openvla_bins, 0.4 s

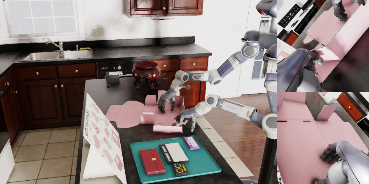R 190 118 1670, 1 93 37, -88 19 -43, 50, tips 15 14 124, 21 78 125, 4 79 125, -13 80 121, -27 82 109. L 257 196 1448, -15 91 39, 89 29 -34, 51, tips 15 -1 125, 15 -91 126, 6 -43 74, -10 -40 66, -21 -39 60. Base. Camera 750, -2 -93 -37

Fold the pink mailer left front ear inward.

128 128 128 128 128 128 136 128 128 128 128 128 128 128 129 128 128 128 128 128 128 128 124 97 153 130 89 90 128 128 126 128 128 131 127 128 128 128 128 128 128 128 128 128 128 128 128
